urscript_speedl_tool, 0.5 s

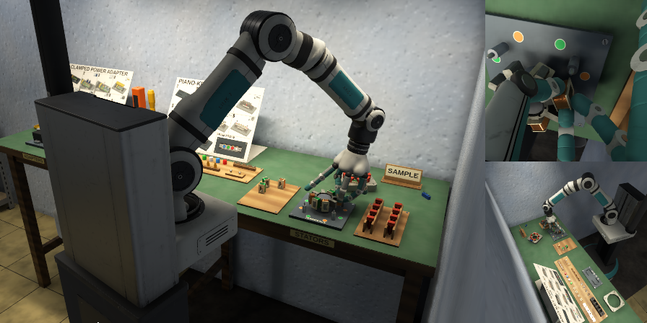R 298 587 1085, -20 98 -1, 25 4 -97, 15, tips 0 -16 146, 99 -32 140, 7 11 146, -10 15 146, -99 -32 140. Base. Camera 644, 0 40 92, 100 0 0

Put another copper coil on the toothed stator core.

speedl(in_tool([0.000, 0.000, 0.000, 0.00, 0.00, 0.00]), a=5)
rq_move(225)
set_thumb([0.002, -0.019, 0.007])
set_index([0.000, 0.000, 0.000])
set_middle([0.009, 0.004, 0.003])
set_ring([-0.019, 0.029, 0.018])
set_little([0.000, 0.000, 0.000])
set_base([0.000, 0.000, 0.000])
